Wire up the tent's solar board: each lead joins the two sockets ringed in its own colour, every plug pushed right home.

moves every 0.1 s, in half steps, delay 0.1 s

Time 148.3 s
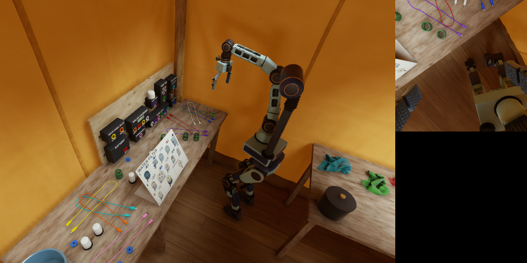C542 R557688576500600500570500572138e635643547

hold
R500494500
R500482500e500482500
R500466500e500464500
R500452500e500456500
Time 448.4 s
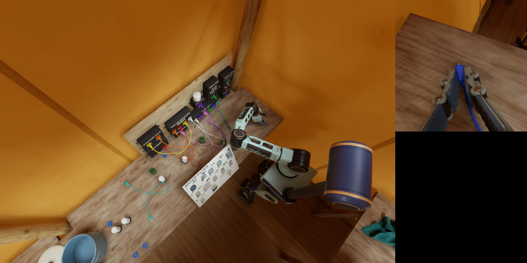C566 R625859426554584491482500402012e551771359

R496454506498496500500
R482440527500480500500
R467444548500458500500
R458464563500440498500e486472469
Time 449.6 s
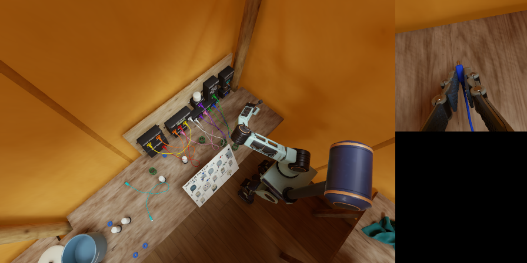C566 R606845452534584543578500437012e551742354

R480502507500470500500e551418541
R480502505500470500500e553428540
R481500509498468500500e519476515
R479502515498464500500e479534489
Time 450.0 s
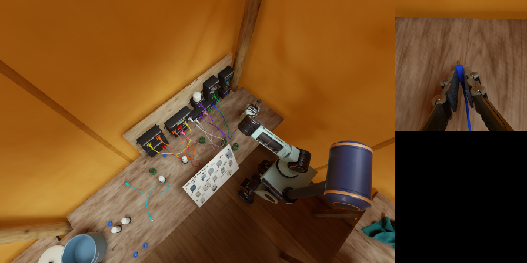C566 R602845454524583550590500457012e560726361

R475502522500460500500
R474500526502456500500e478548496
R466502534502444500500e491548515
R459502543500432500500e500552530
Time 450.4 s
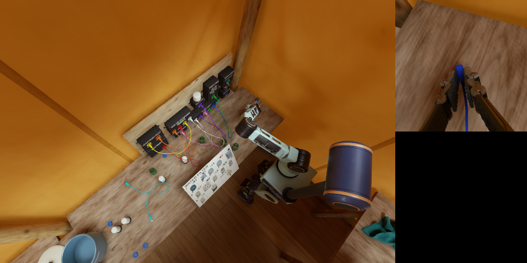C566 R597846458509584554599500484012e556734360

R449500546500426502500
R441498544500424502500
R431494543500424502500
R421490546500430502500
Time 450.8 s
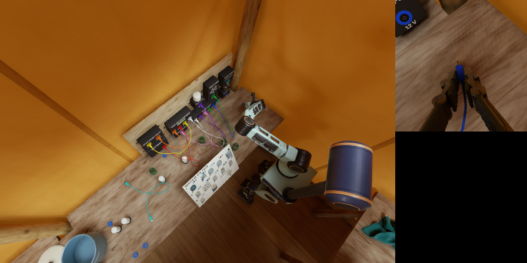C566 R586846467479583551593500537012e558744369

R418496554500454500500e525526538
R420504558500480500500e514528523
R435512553e509526515
R457512541e507524512
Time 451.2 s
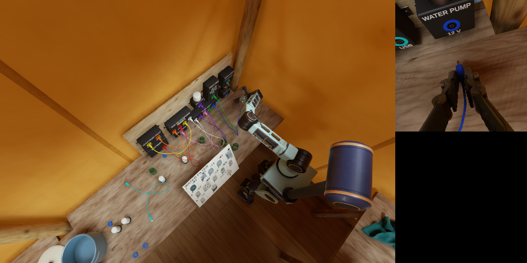C566 R568845478463584540574501567012e564749378

R479510521502502502500
hold
hold
hold
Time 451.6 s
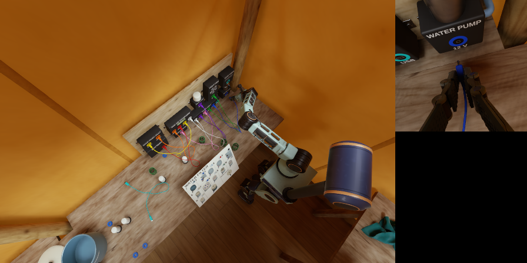C566 R562847484462583541574501567012e565752380

R497498512
R492498525
R490498529502498500500
R490498527
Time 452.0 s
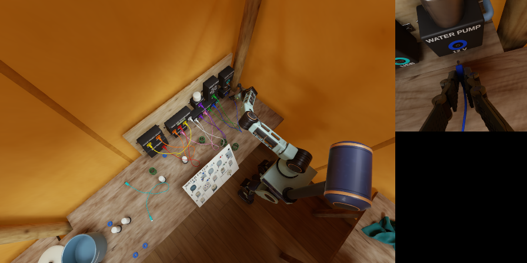C566 R561846486462583541574501567012e566753381

R489498521
R489498517
R491498513
R491500511
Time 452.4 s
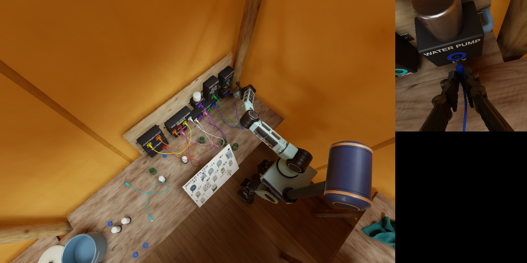C566 R559846491462583541573500568012e568755384

R491500509
R491500509
R489500511
R487500515
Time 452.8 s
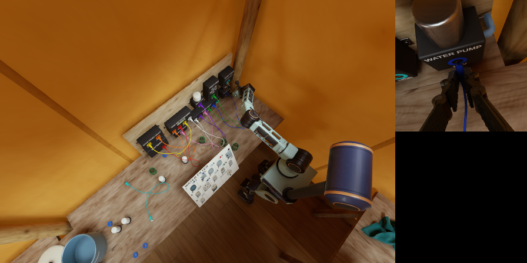C566 R558846493462583541574500568012e569756384

R487500517
R483500519
R485500517504502502500
hold
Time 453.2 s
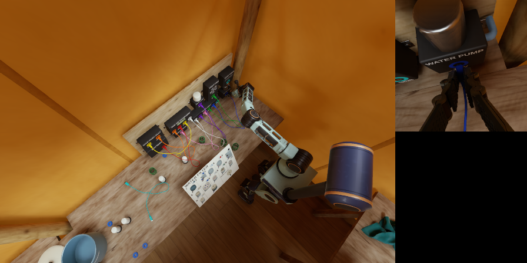C566 R556846494462583540573500568012e570756386

hold
R494500506
R500500502502502502523
R500500500
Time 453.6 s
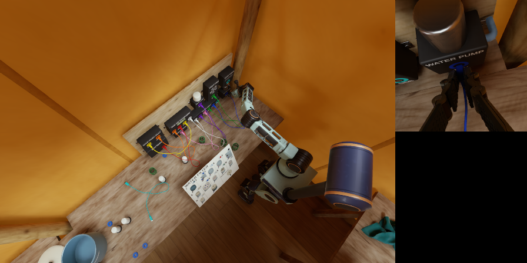C566 R556846494462583541573500568012e570756385

R502500500502500500500
R502500500
hold
hold
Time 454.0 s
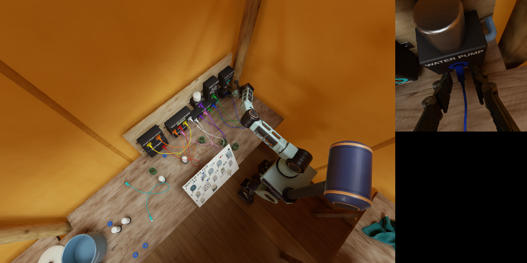C566 R556846494462583542574500568035e570756385

R502496498e496502496
R506478494e491490491
R513456485e489470487
R530436466e484444475
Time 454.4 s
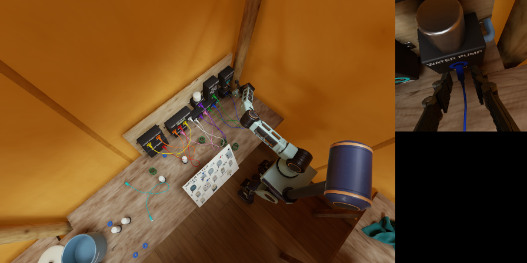C566 R557843493462583542574499568035e569755384

R547426449e482430465
R552424438e483428461
R556424436e489430463
R554428438e496434464
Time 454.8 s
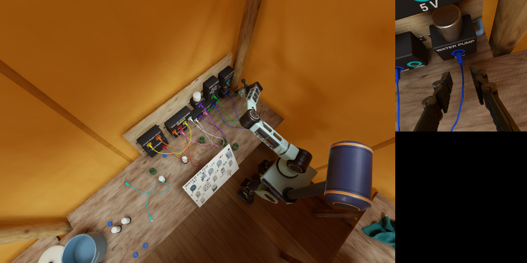C566 R567827482462582543574499567035e565741377

R552432442e500440468
R543442451e502450474
R533454462e503462480
R519476479
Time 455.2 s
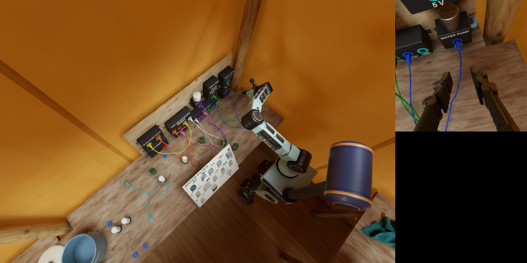C566 R578813470462582543574499567035e564728369

R508494493
hold
hold
hold
B500501500
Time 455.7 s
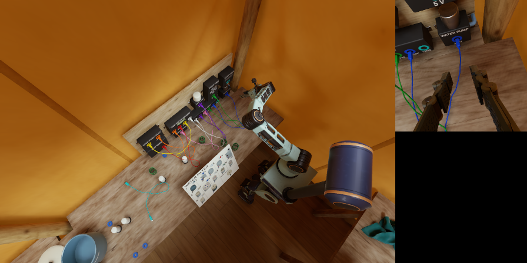C566 R580811469462583542574499568035e564725368

B500503500
B500506500
B500508500
B500511500
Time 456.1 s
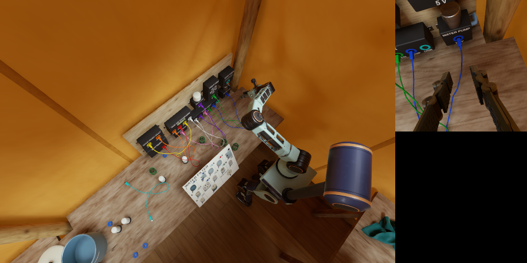C566 R578811467462583542574500568035e564725367

B500513500
B500515500
B500517500
B500519500
